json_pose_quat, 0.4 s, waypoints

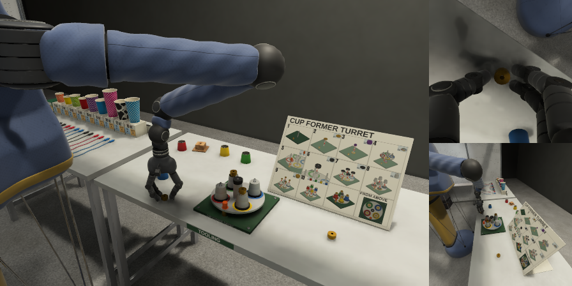R 493 -177 24, 0 0 -100, -47 88 0, 32, tips 0 -28 177, 15 26 178, -15 27 178. Base. Camera -248 -944 710, 75 53 -40, 57 -82 -2
{"arm": {"position": [0.493, -0.177, 0.024], "rotation": [0.002, -0.243, 0.970, -0.002], "gripper": 0.032, "thumb": [0.000, -0.028, 0.177], "index": [0.015, 0.026, 0.178], "middle": [-0.015, 0.027, 0.178]}, "base": [0.000, 0.000, 0.000]}

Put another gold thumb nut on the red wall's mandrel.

{"arm": {"gripper": 0.020, "thumb": [0.000, -0.023, 0.177], "index": [0.015, 0.019, 0.178], "middle": [-0.015, 0.019, 0.178]}}
